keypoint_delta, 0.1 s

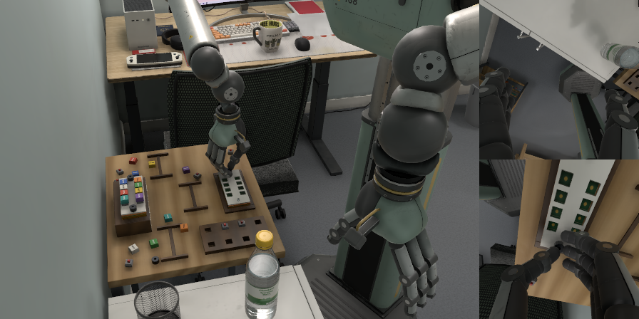R -24 769 993, 0 100 1, -83 0 -56, 3, tips 0 -8 142, 23 11 146, 0 13 147, -23 11 146. L 199 534 459, 0 100 0, -65 0 76, 126, tips 0 76 145, 23 -74 147, 0 -74 147, -23 -74 147. Camera 1629, 0 60 80, 100 -1 0

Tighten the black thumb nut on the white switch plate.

R502504499504499502497499497t500496502i500500500m500498500r500501500 L500500500500500499500500500
